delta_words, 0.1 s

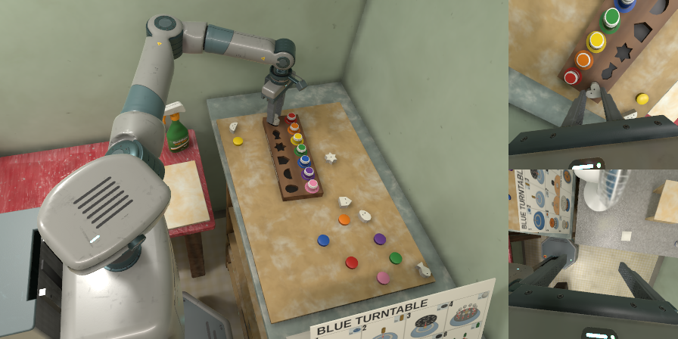R 218 548 -143, 0 100 0, 24 0 -97, 128. L 131 964 935, 0 100 0, -57 0 -82, 35. Base. Camera 1888, 5 81 59, 100 -6 0

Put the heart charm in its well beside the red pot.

R right 0 L down 12 tipaway 0 close 6 B500500500
